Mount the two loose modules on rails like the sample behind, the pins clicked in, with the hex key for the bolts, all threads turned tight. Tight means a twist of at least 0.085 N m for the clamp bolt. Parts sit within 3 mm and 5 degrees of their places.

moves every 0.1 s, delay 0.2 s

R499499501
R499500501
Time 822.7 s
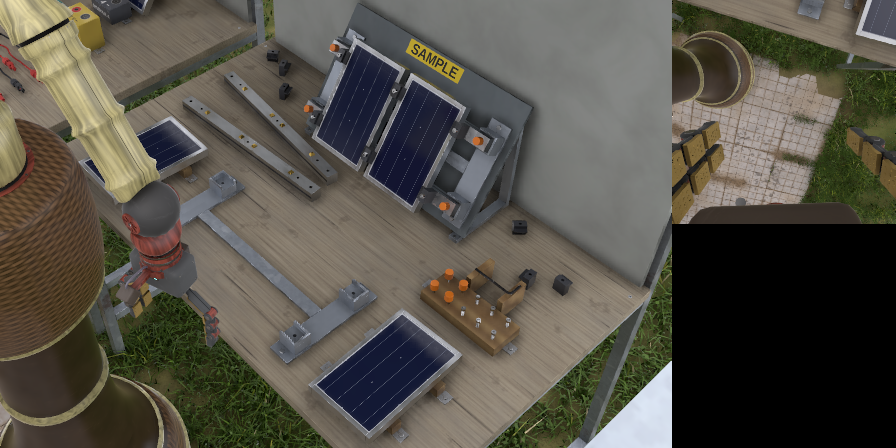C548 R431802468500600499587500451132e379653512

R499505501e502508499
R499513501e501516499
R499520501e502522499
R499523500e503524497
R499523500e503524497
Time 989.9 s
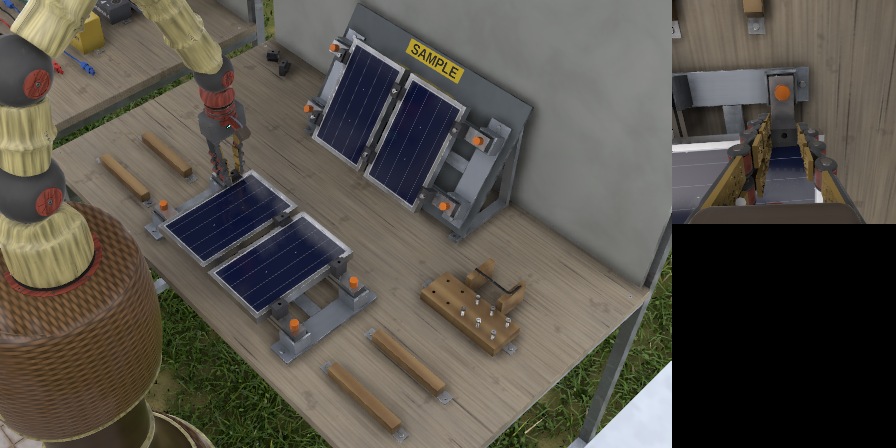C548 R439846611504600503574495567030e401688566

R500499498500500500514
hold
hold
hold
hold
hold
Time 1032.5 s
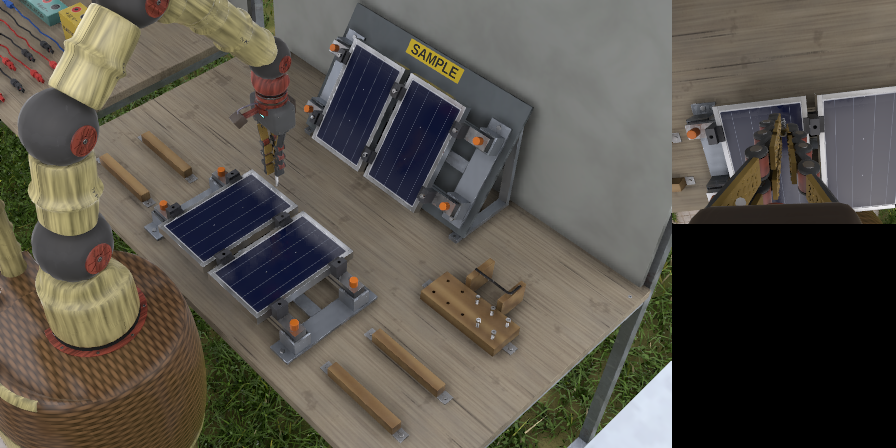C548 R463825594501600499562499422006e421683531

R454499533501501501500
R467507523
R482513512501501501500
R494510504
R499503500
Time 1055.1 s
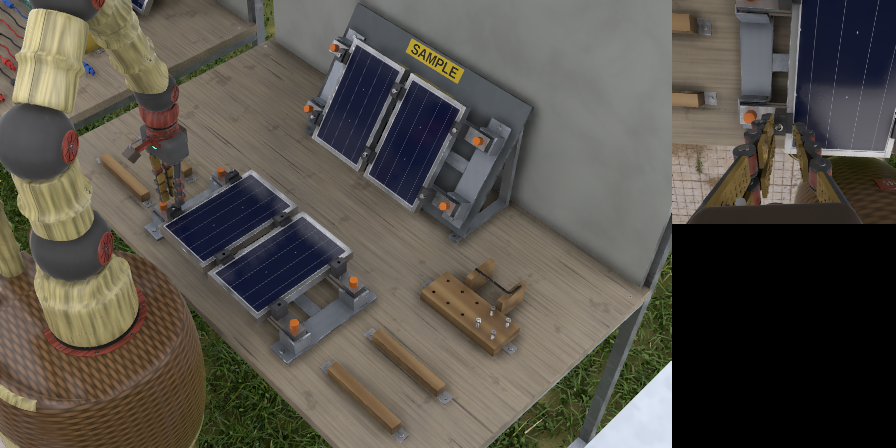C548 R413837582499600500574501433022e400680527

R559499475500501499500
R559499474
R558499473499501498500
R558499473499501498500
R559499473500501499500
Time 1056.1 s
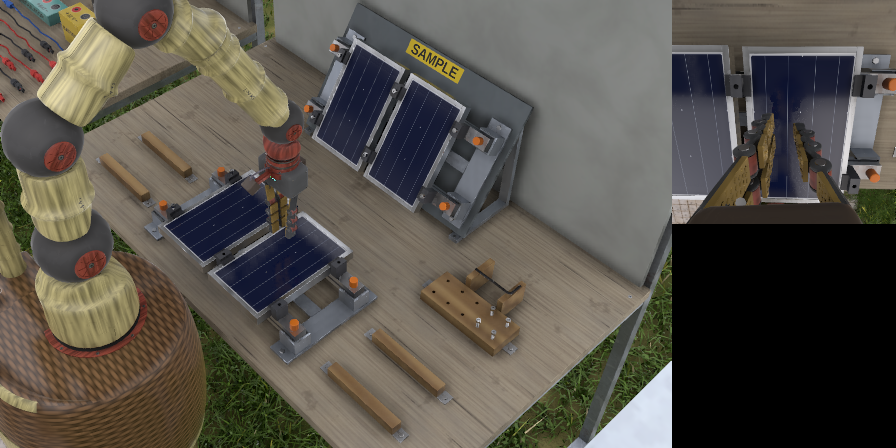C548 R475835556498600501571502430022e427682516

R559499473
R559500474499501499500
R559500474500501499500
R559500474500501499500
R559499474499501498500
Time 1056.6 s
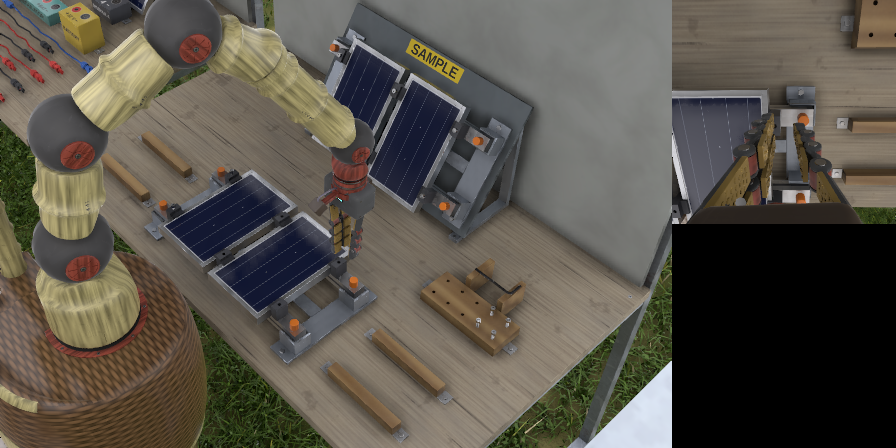C548 R507835542499600500570501429022e444688512

R559500475499502498500
R559500475
R558500475500501499500
R558500475
R557502476
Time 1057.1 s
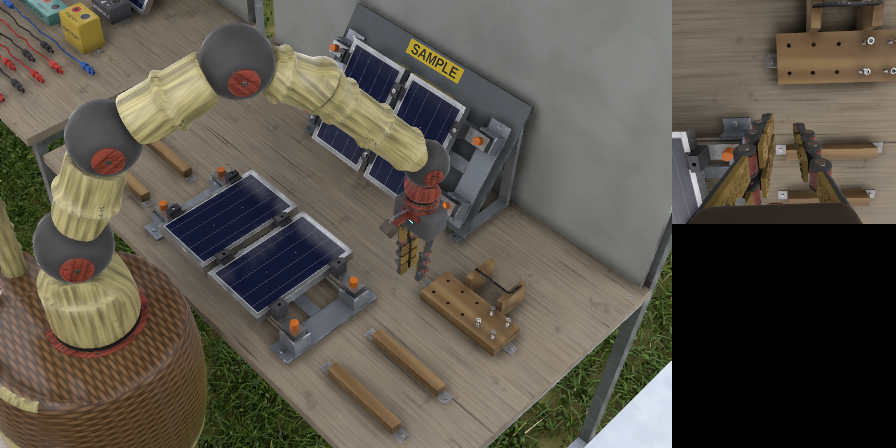C548 R539835528499600500568501427022e462698507

R548510479499501498500
R535522484
R521529491
R509528497
R501519500
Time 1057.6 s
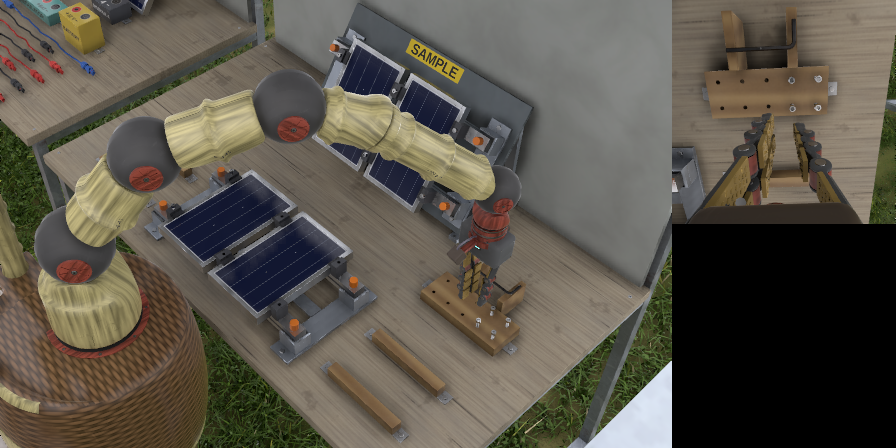C548 R567840516499600500567501426022e479715502

R498508501500500499500
hold
hold
hold
hold
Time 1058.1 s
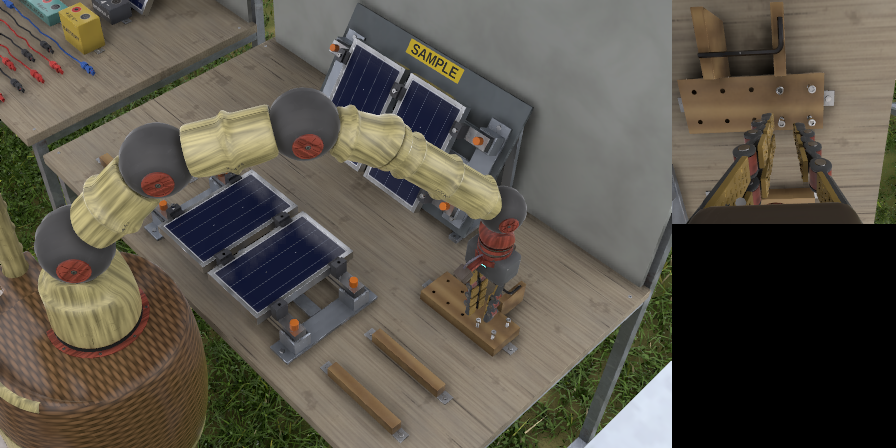C548 R569849515500600500567500426022e483721502

hold
R498498502
hold
hold
R498498500
hold
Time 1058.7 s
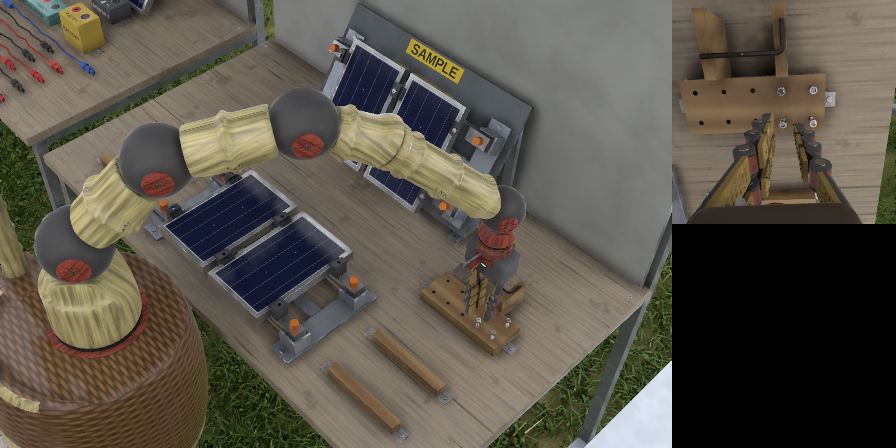C548 R569849515500600500567500426022e483721502

R498499500
R498506500
R498514500
R498516500
R499511500
R499504500
hold
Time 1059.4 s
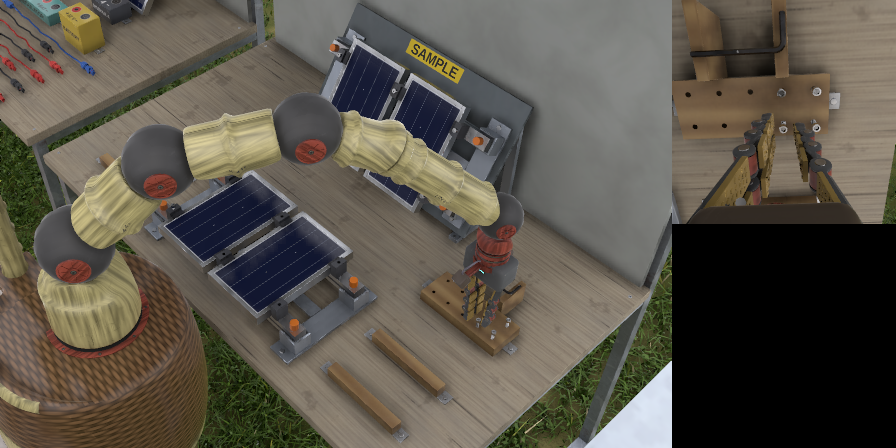C548 R569855515500600500567500426022e484724502

hold
R498498500500500500478
hold
hold
hold
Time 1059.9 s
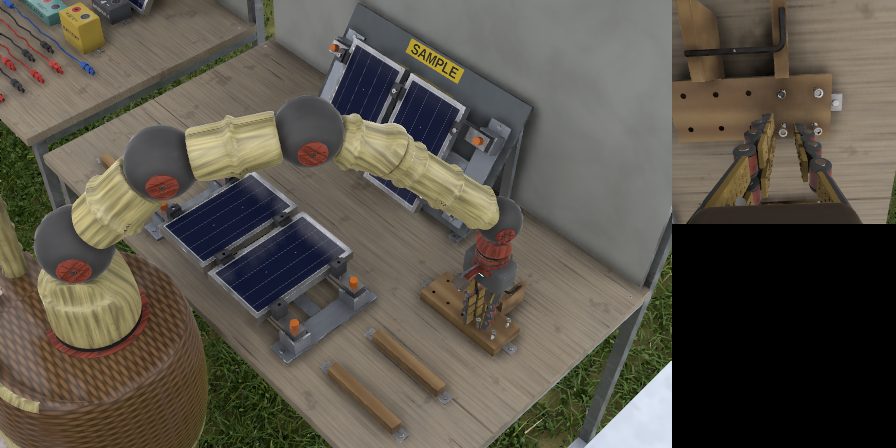C548 R569856515500600500567500426022e485725502

hold
hold
hold
hold
hold
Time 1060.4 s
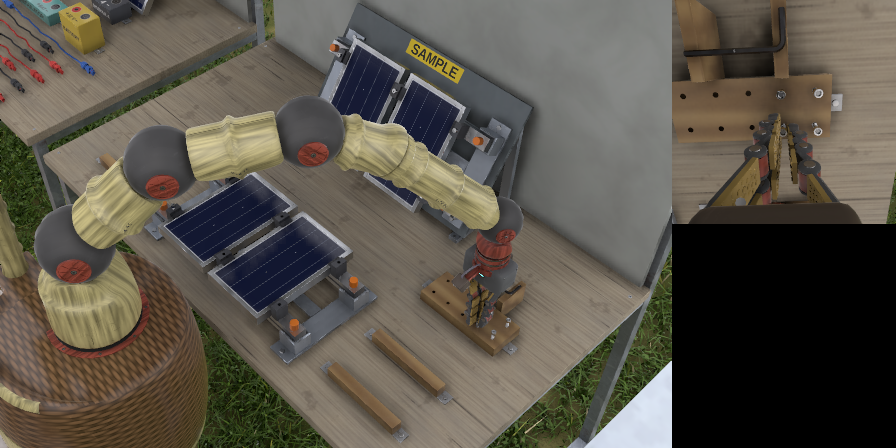C548 R569856515500600500567500426007e485725502

hold
hold
hold
hold
hold
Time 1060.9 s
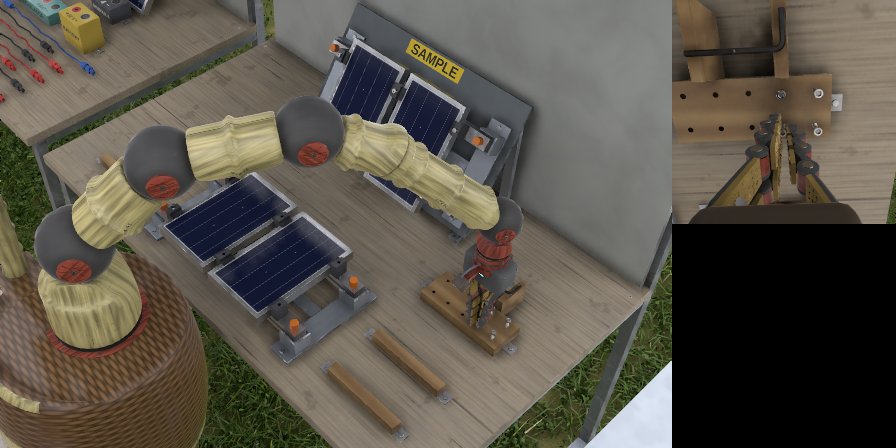C548 R569856515500600500567500426005e485725502

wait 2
R498485499
R498470500
R499452500
R495445502
R485445509500502500500
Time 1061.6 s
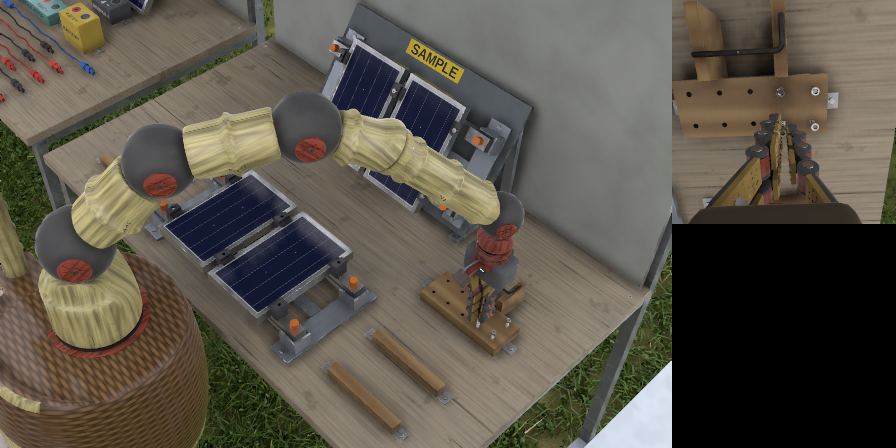C548 R569851515500600500567500426005e483722502

R472454517500504500500
R459471525500505501500
R450487531500506501500
R446497533500506501500
R447497533500506501500
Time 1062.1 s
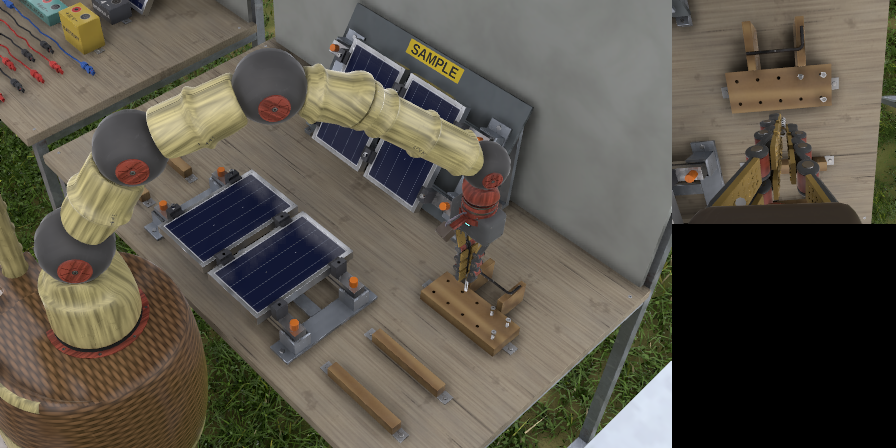C548 R558827522501600500564500423005e469703504

R446497532500507501500
R446497532500507501500
R446497532500506501500
R446497532501506501500
R446498532501507501500
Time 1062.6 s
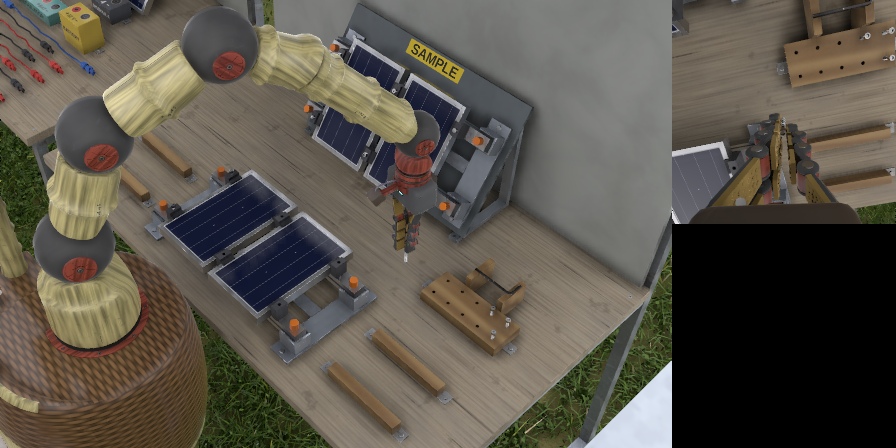C548 R533826538501600500555499416005e452691511

R446498532500507501500
R447497533500506501500
R447497533501506501500
R447498532501506501500
R447498531501507501500
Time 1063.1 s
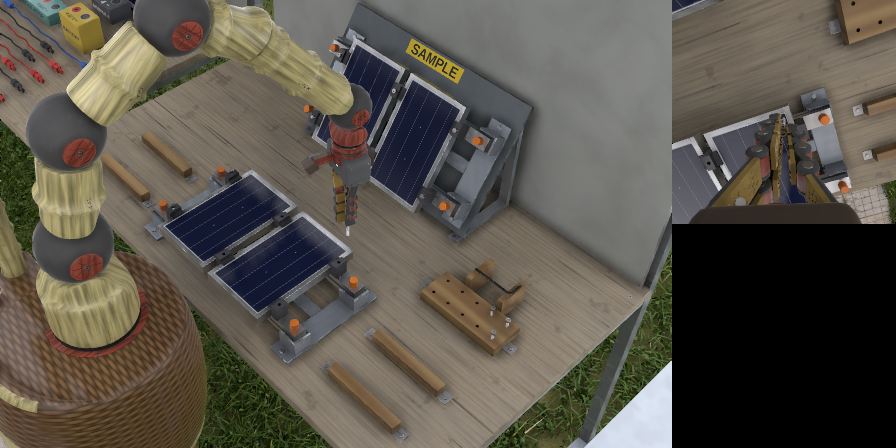C548 R501825557501600499543499410005e436684517

R449497531501506501500
R453499529501506501500
R467507520500504501500
R483514510500502501500
R494511503501501501500
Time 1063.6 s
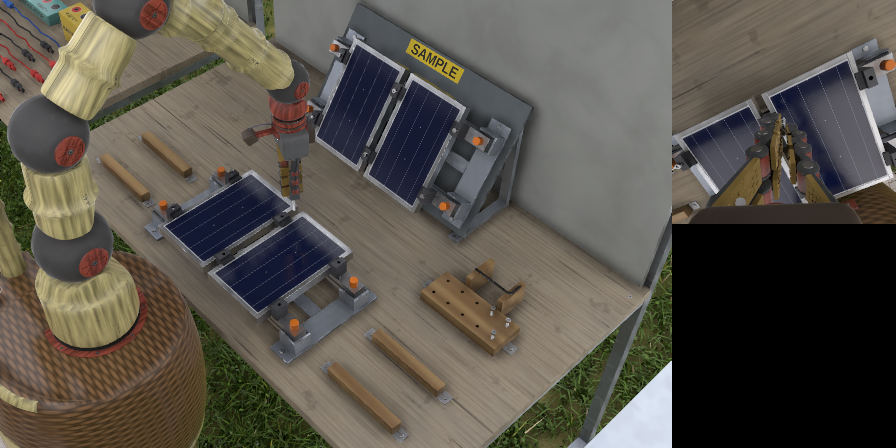C548 R473825574501600500532499405005e422681522

hold
hold
hold
hold
hold
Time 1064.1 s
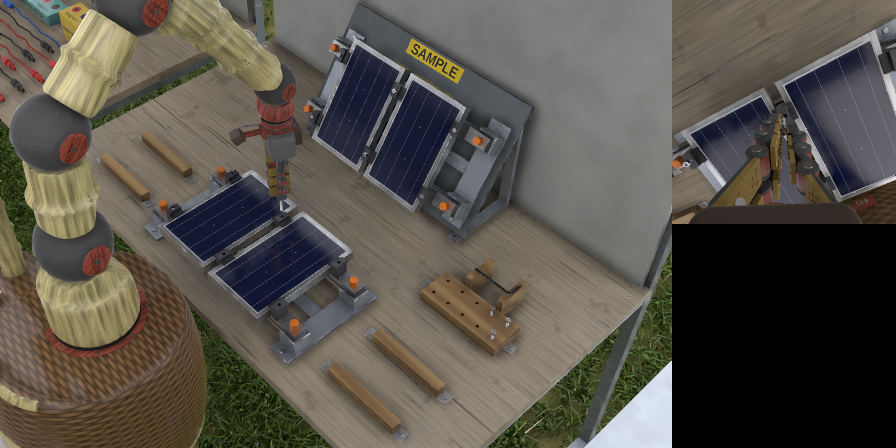C548 R469829577500600500530500405005e422682524

R502499499
R502499498
R501499498
hold
hold
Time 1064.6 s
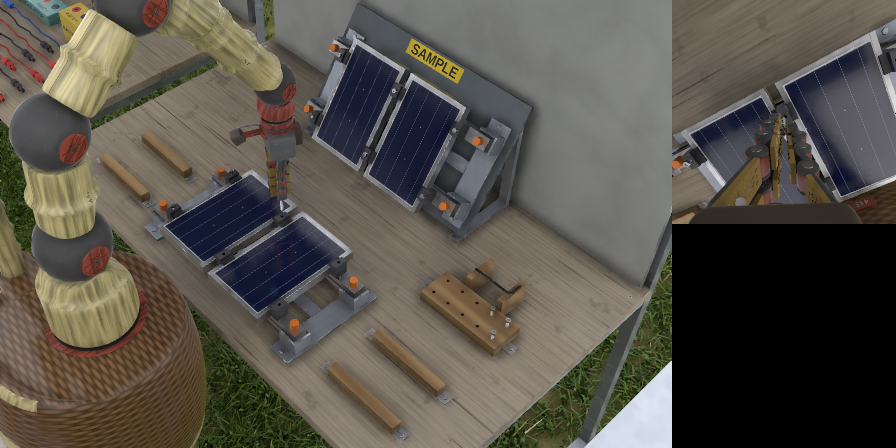C548 R469830577500600500530500405005e423683525

R499501498
R499503497
R499504497
R500503498501500500500
R500504498
R500505498
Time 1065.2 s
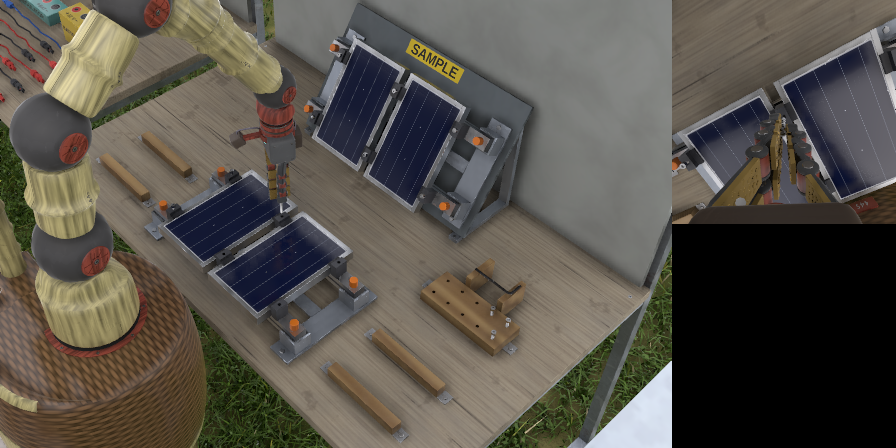C548 R469831577500600500530500405005e423683525

R499505498
R499504498
R500502498
hold
R500498499
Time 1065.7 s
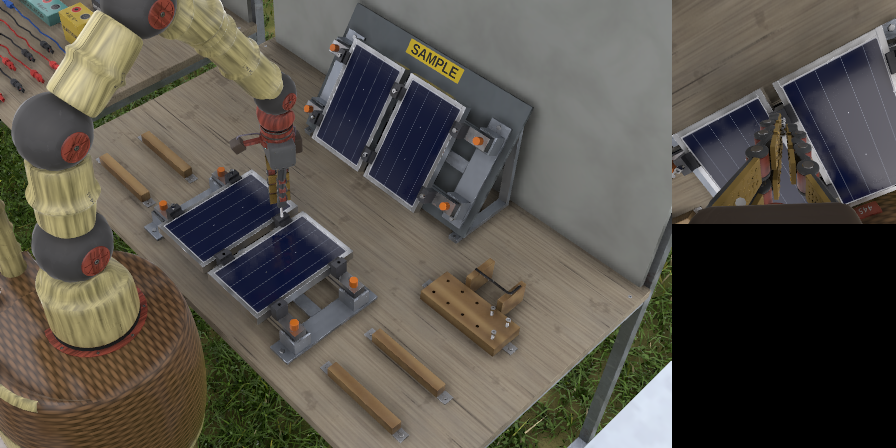C548 R469834577500600501530501405005e424685526

hold
hold
hold
R500505499
R501511499
R501514499
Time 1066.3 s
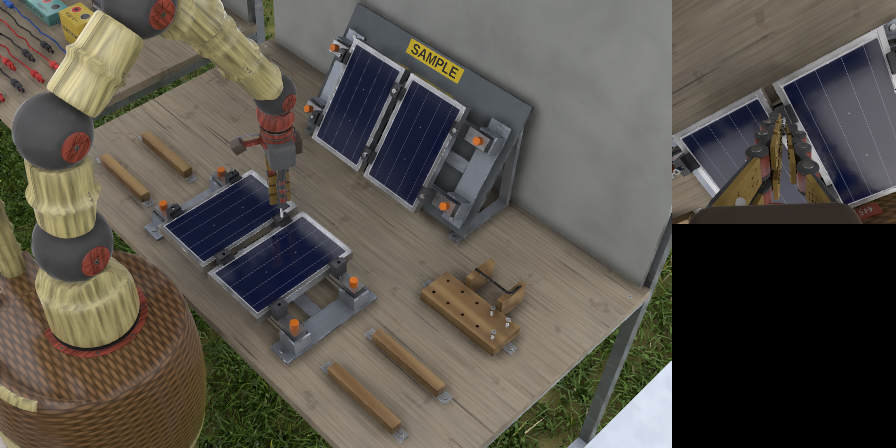C548 R469835577500600501530501405005e425685526

R501512500
R500508500
R499505499
R499504498
R500504498
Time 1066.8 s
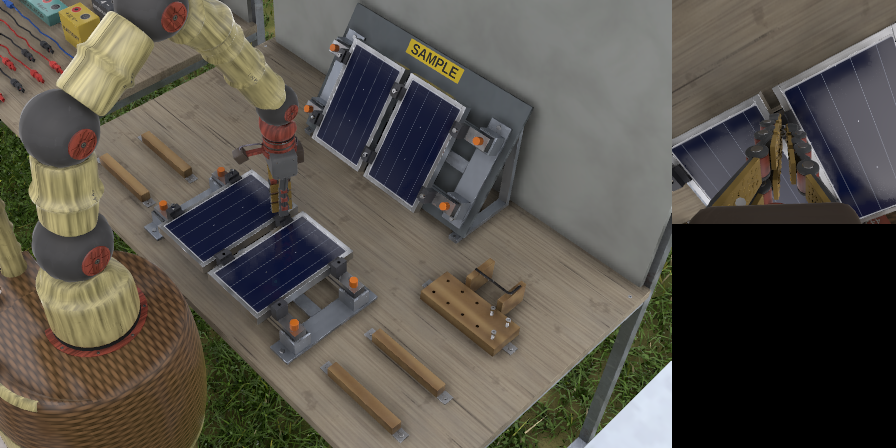C548 R469842578500600501530501405005e428688530

hold
hold
R500499498500500500516
hold
hold
hold
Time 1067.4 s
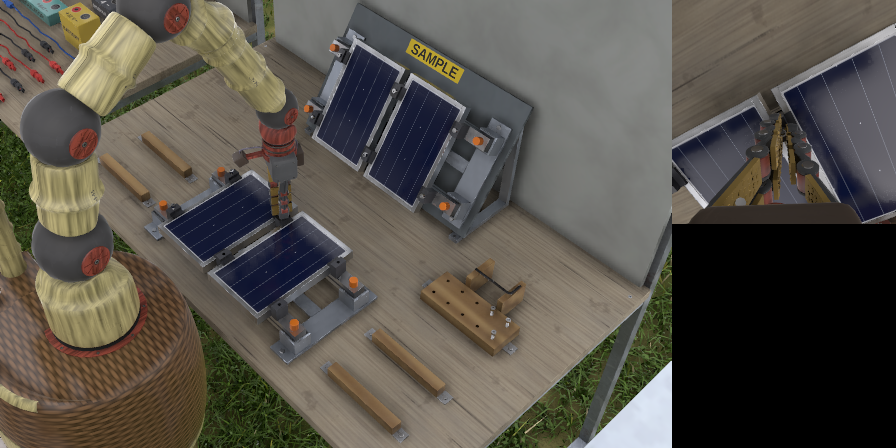C548 R469843577500600501531501405004e428689531

hold
hold
R499500499
hold
R500497500
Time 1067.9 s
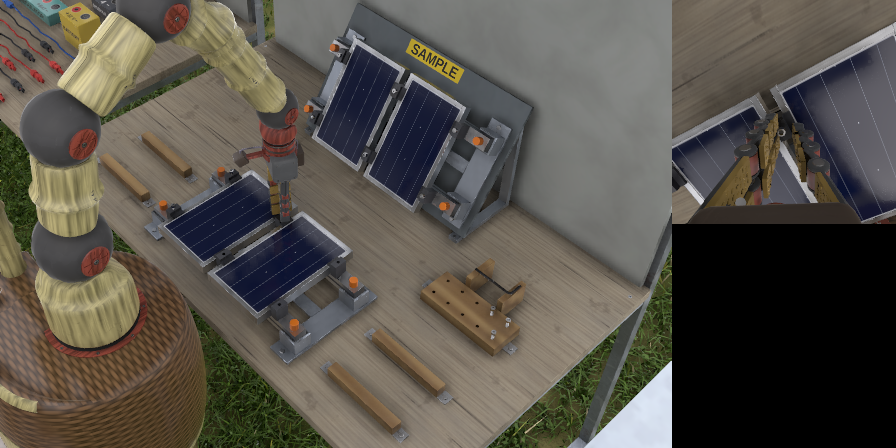C548 R469843577500600501530501405022e429689531

R503485498
R508474494500499500500
R526475485500497500500
R545485475500495500500
R556494471500494500500
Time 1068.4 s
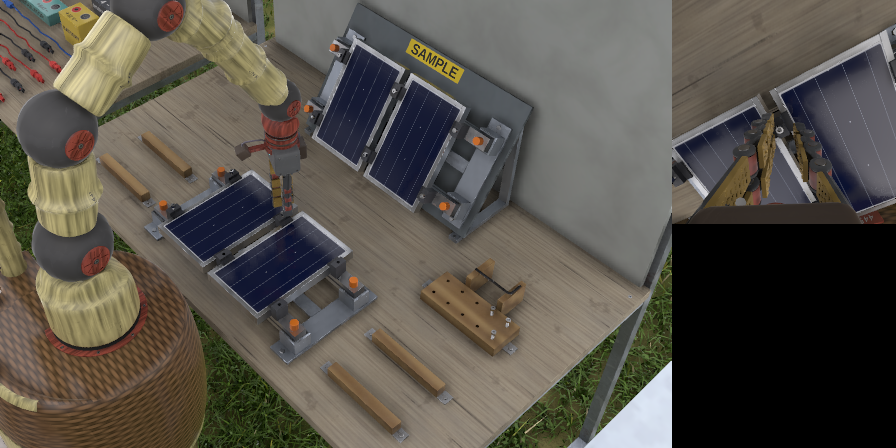C548 R472837576500600500532500405022e427687528

R559499470500494500500
R559499470500493499500
R557499469500493499500
R557499469499493499500
R558499469499494499500
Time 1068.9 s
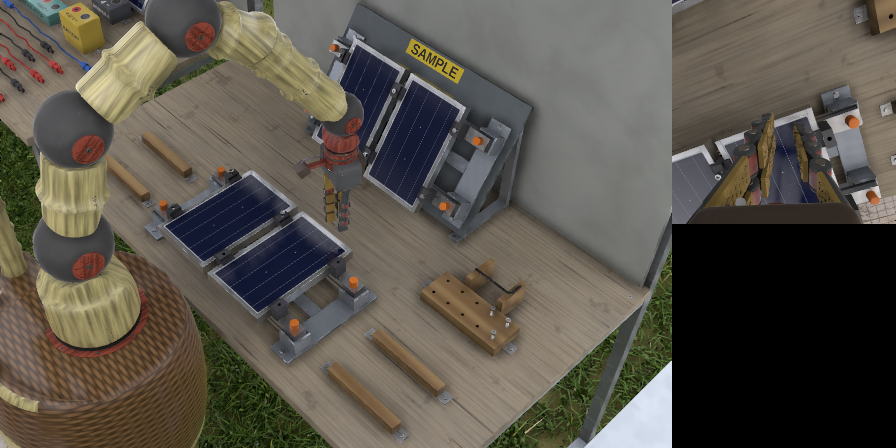C548 R499835562499600501541501409022e440689521

R558500470500494499500
R558501470500493499500
R558500470499493499500
R558499470499493499500
R557499471500494498500
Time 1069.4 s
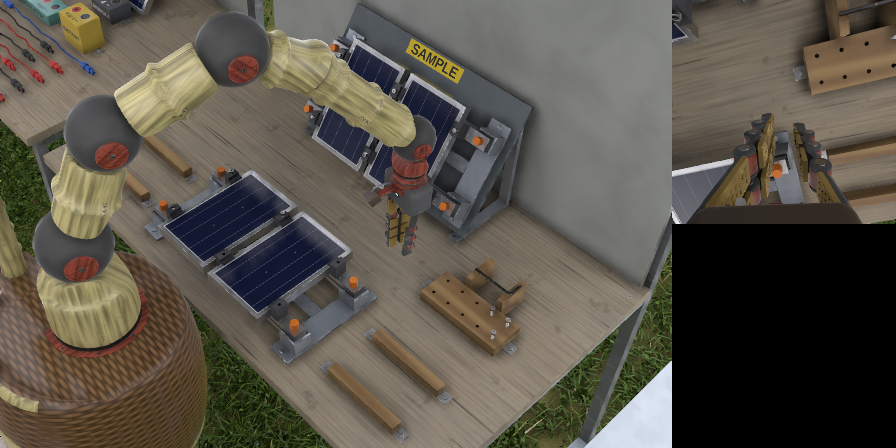C548 R534835544499600501554501416022e458698515

R557500471500494498500
R556501471500493499500
R554504473500493499500
R543516478499495498500
R529527485499497498500
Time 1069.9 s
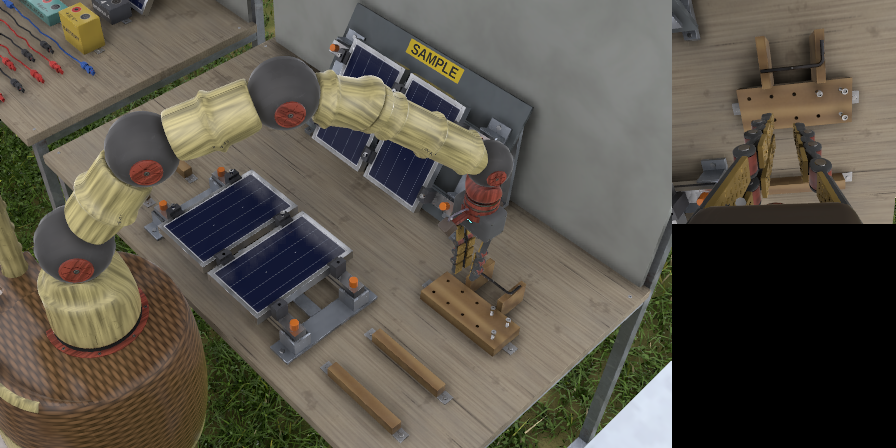C548 R566836528499600501564502423022e476712508

R514530493
R505524498
R499513500
hold
hold
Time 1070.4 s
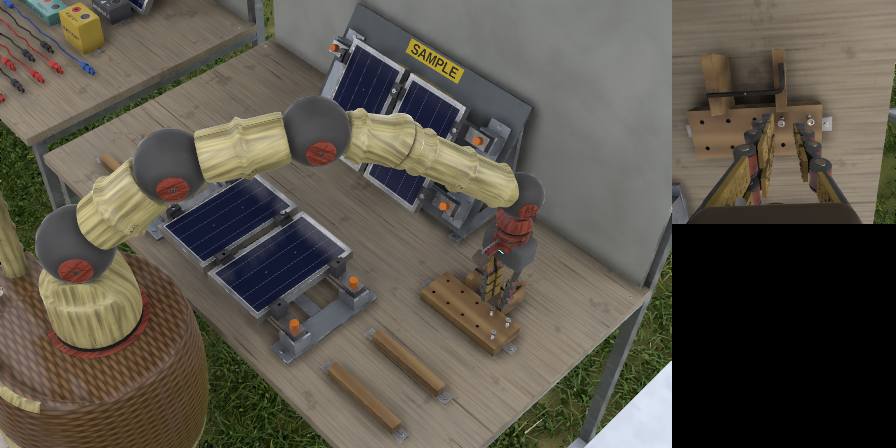C548 R578849522499600500567500425022e487728505

hold
R498500501500499500500
R498504501
R498512501500500500500
R498516501
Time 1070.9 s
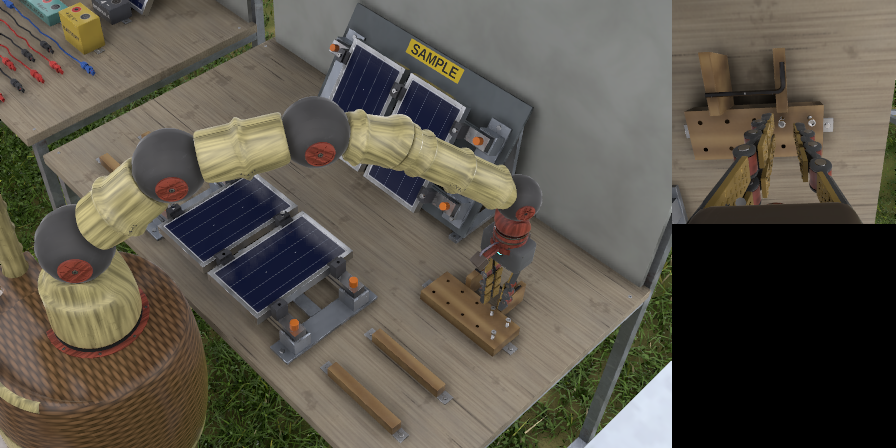C548 R578850522500600500567500426022e487729505

R498513500
R498506500
hold
R498498500
hold
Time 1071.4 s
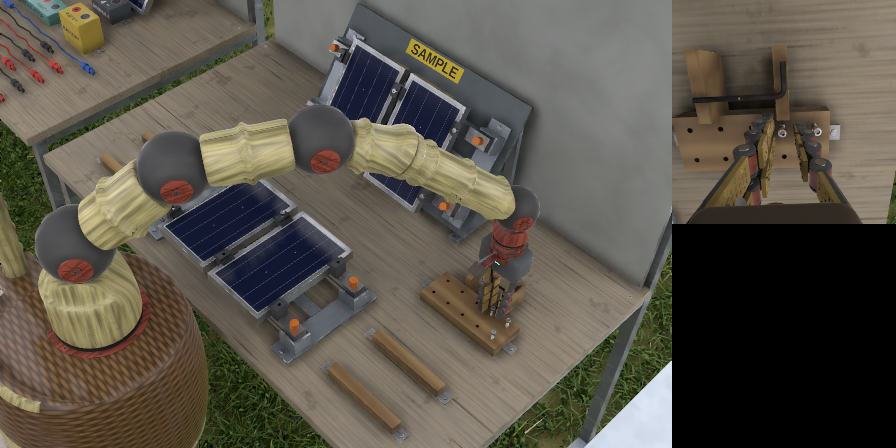C548 R577857523500600500567500426022e489733506

R499498500500500500478
R499498500
hold
hold
hold
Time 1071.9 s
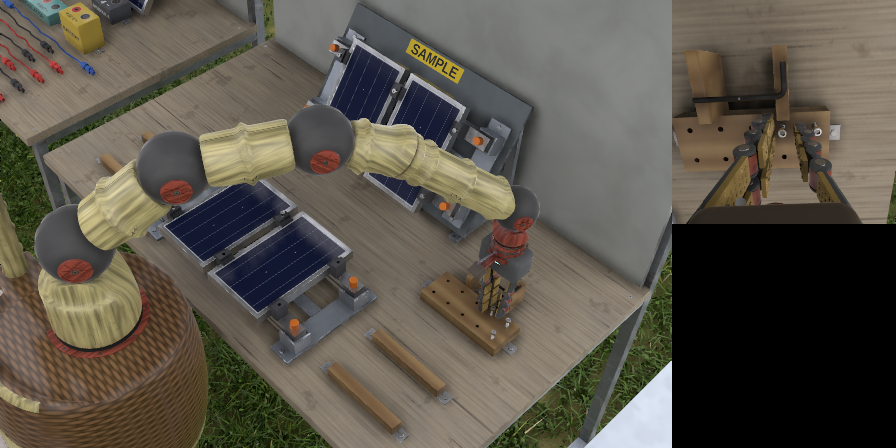C548 R577857523500600500567500426021e489733506

hold
hold
hold
hold
hold
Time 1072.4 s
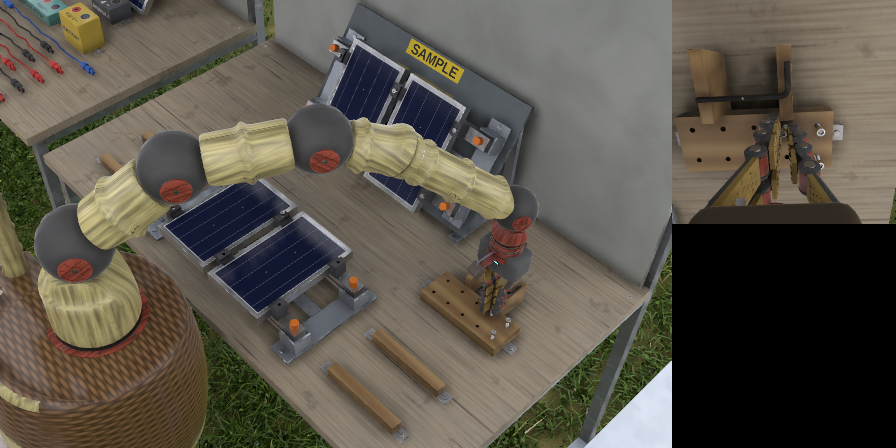C548 R577857523499600500567501426007e489733506

hold
hold
R500483498
R500467498
R500443498
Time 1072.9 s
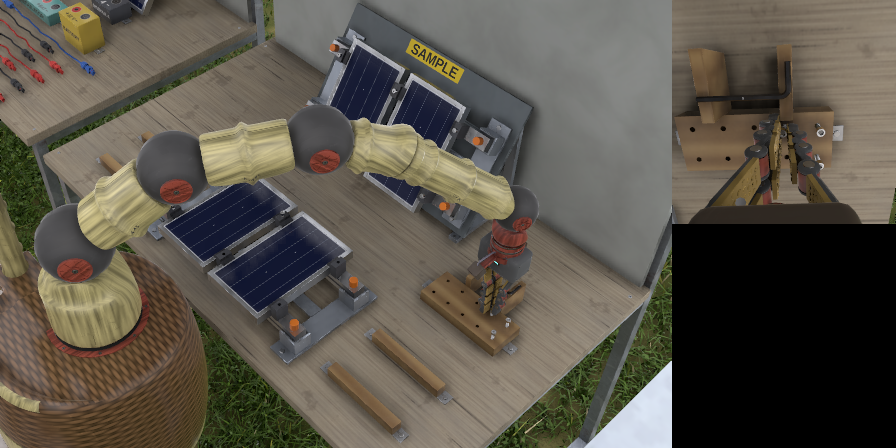C548 R577857523499600500568501426006e489733506

R494435498
R477446504500502500500
R460460509500504501500
R445478512499504501500
R437490513500504501500
